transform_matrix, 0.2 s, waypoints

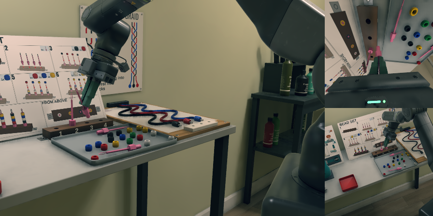R 715 -100 98, 16 40 -90, -98 16 -10, 4. Camera 96 579 272, 47 -86 -20, -88 -48 3
matrix: -0.102 -0.982 0.161 0.715 -0.903 0.160 0.400 -0.100 -0.418 -0.105 -0.902 0.098; gripper: 0.004

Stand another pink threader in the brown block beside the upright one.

matrix: -0.148 -0.969 0.199 0.724 -0.777 0.239 0.582 -0.119 -0.612 -0.069 -0.788 0.096; gripper: 0.000
